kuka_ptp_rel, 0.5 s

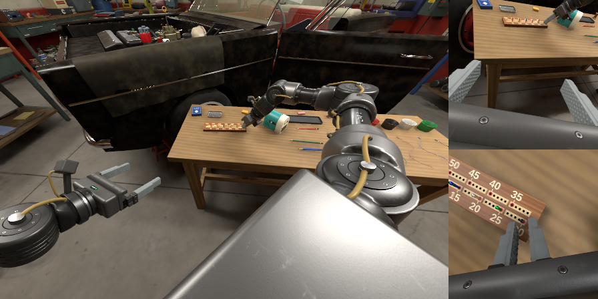R joints 76 76 -86 93 -51 -14 104, 558 -572 39, 51 -3 -86, -3 -100 2, 15. L joints 60 28 -50 137 -63 -31 -73, 443 -18 209, 37 -83 -41, -91 -42 4, 110. Torso joints 587. Camera 112 -51 563, 53 -43 -73, -64 -77 0

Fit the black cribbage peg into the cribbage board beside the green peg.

R: PTP_REL {A1 0.00, A2 13.91, A3 3.22, A4 18.48, A5 8.33, A6 -5.42, A7 1.54}
R: GRIP(40.2)
L: PTP_REL {A1 0.07, A2 -0.06, A3 -0.04, A4 -0.03, A5 -0.05, A6 -0.02, A7 0.07}
